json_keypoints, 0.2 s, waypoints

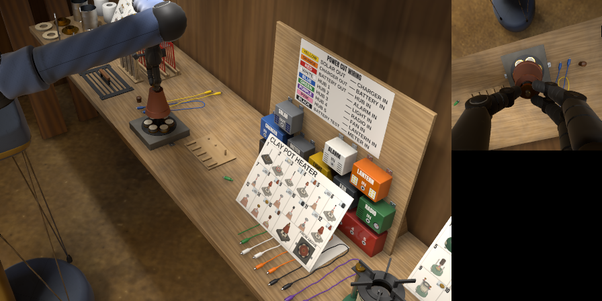R 730 -29 257, 0 0 -100, 33 95 0, 18, tips 0 -21 177, 15 19 177, -15 19 177. Base. Camera -126 -1748 1439, 45 63 -63, 82 -57 1
{"arm": {"points": [729.5, -28.5, 376.6, 723.4, -46.8, 256.7, 735.7, -11.2, 256.6], "thumb": [0.0, -21.3, 176.6], "index": [15.2, 19.1, 176.9], "middle": [-15.2, 18.8, 176.6]}, "base": [0.0, 0.0, 0.000]}

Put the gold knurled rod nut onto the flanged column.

{"arm": {"points": [728.5, -27.8, 376.3, 721.2, -35.7, 256.3, 736.8, -19.2, 256.4], "thumb": [0.0, -3.9, 169.8], "index": [15.2, 4.9, 171.5], "middle": [-15.2, 5.6, 171.5]}, "base": [0.0, 0.1, 0.000]}
